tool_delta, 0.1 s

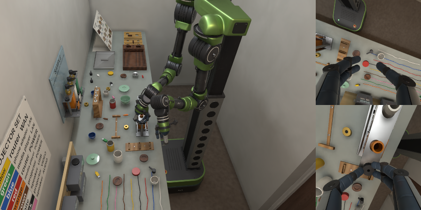R -28 1137 1025, 4 100 2, 87 -5 49, 17, tips 0 -19 143, 12 15 145, -12 15 145. L 89 1013 779, 0 100 0, 37 0 -93, 36, tips 0 27 145, 12 -26 147, -12 -26 147. Base. Camera 1288, 5 69 72, 100 -7 0

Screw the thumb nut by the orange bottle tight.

R500500500500497571485t500519492i500484494m500481493 L500500500500500500501t500500500i500500500m500500500 B500500500
